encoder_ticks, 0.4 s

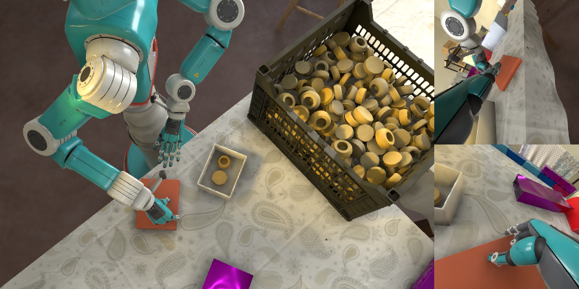R joints -47 8 40 125 39 -48 33, 143 -313 30, 23 32 -92, 60 -79 -12, 24, tips 10 10 84, 8 58 84, 4 29 49, -7 26 44, -14 26 39. L joints 72 -5 -126 107 15 -31 55, 119 -148 42, -2 -17 -98, 16 97 -17, 20, tips 36 -68 49, 18 -95 64, 2 -101 67, -12 -96 64, -27 -82 55. Torso joints 341. Camera 265 -454 929, -3 33 -94, 100 8 0
1511,2136,2506,3469,2490,1503,2420,24,10,10,84,8,58,84,4,29,49,-7,26,44,-14,26,39,2866,1997,620,3267,2222,1698,2669,20,36,-68,49,18,-95,64,2,-101,67,-12,-96,64,-27,-82,55,341

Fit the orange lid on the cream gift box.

1430,2225,2573,3454,2724,1536,2249,46,10,-8,82,10,69,82,4,29,49,-7,27,43,-14,26,39,2867,1998,620,3269,2221,1697,2669,20,36,-68,49,18,-95,64,2,-101,67,-12,-96,64,-26,-82,55,340
